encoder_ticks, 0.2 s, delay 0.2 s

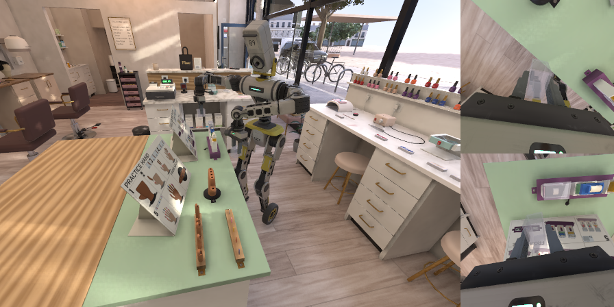R joints 65 89 -59 132 -87 95 69, 299 -340 244, 0 0 -100, 44 90 0, 33. L joints 96 36 -106 97 94 -77 52, 460 151 182, 0 0 -100, -13 -99 0, 33. Torso joints 456. Base. Camera 1157 742 696, -64 -58 -51, -68 73 2
2783,3061,1376,3545,1061,3124,2828,33,3146,2461,841,3151,3115,1167,2641,33,456,0,0,2048

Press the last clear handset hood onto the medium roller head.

2783,3059,1377,3545,1061,3126,2829,23,3146,2464,841,3153,3114,1169,2640,0,456,4,0,1983
